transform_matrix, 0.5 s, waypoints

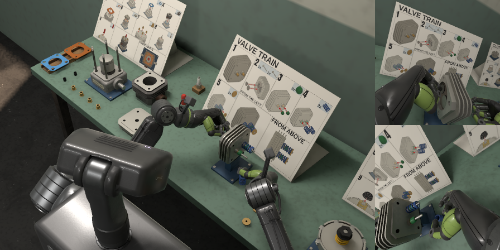R 533 12 76, 26 83 -48, 75 -50 -45, 22, tips 17 21 106, 17 73 107, 7 44 74, -10 40 66, -22 39 60. L 576 124 116, 13 -82 -56, -99 -16 1, 0, tips 21 -44 80, 17 -49 125, 6 -44 74, -10 -40 66, -22 -39 60. Base. Camera -231 -403 1127, 53 46 -71, 65 -76 0
right matrix: 0.612 0.745 0.265 0.533 0.242 -0.495 0.834 0.012 0.753 -0.447 -0.484 0.076; gripper: 0.022; thumb: 0.017 0.021 0.106; index: 0.017 0.073 0.107; middle: 0.007 0.044 0.074; ring: -0.010 0.040 0.066; little: -0.022 0.039 0.060
left matrix: 0.095 -0.987 0.131 0.576 -0.554 -0.162 -0.817 0.124 0.827 0.005 -0.562 0.116; gripper: 0.000; thumb: 0.021 -0.044 0.080; index: 0.017 -0.049 0.125; middle: 0.006 -0.044 0.074; ring: -0.010 -0.040 0.066; little: -0.022 -0.039 0.060
base: 0.000 0.000 0.000

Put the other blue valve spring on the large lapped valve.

right matrix: 0.561 0.794 0.237 0.529 0.533 -0.564 0.630 0.027 0.634 -0.227 -0.740 0.063; gripper: 0.021; thumb: 0.016 0.021 0.107; index: 0.016 0.072 0.107; little: -0.021 0.039 0.059
left matrix: 0.095 -0.987 0.130 0.576 -0.554 -0.161 -0.817 0.123 0.827 0.005 -0.562 0.116; index: 0.016 -0.053 0.125; ring: -0.010 -0.040 0.067
